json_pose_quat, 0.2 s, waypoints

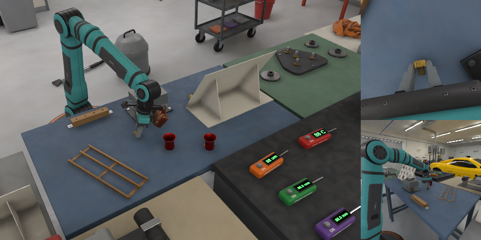R 572 330 24, 1 -27 -96, -100 -6 0, 24. Base. Camera 1762 332 1030, -77 12 -62, 16 99 0
{"arm": {"position": [0.572, 0.330, 0.024], "rotation": [0.096, 0.720, -0.681, 0.098], "gripper": 0.024}, "base": [0.000, 0.000, 0.000]}

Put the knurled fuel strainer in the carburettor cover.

{"arm": {"position": [0.572, 0.332, 0.019], "rotation": [0.208, 0.693, -0.656, 0.216], "gripper": 0.000}}
